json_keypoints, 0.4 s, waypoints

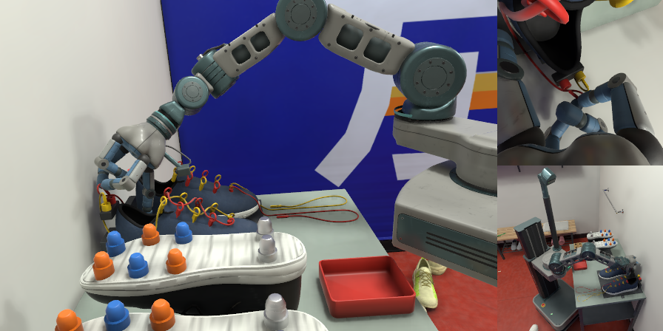R 583 496 156, 7 83 -56, -2 56 83, 84, tips 0 -126 136, 8 0 132, 0 -24 98, -7 0 136. Base. Camera -122 708 433, 72 -60 -34, -66 -75 -7
{"arm": {"points": [574.7, 397.1, 222.8, 584.0, 467.5, 113.1, 582.1, 525.3, 198.9], "thumb": [0.0, -126.3, 135.5], "index": [8.4, 0.0, 132.4], "middle": [0.0, -23.8, 98.2], "ring": [-7.1, 0.0, 135.8]}, "base": [0.0, 0.0, 0.000]}

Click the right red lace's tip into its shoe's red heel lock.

{"arm": {"points": [575.1, 397.6, 214.5, 584.5, 468.0, 104.8, 582.5, 525.9, 190.7], "thumb": [0.0, -125.9, 136.0], "index": [1.2, 0.0, 125.3], "middle": [0.0, -23.9, 98.0], "ring": [-1.2, 0.0, 132.0]}}
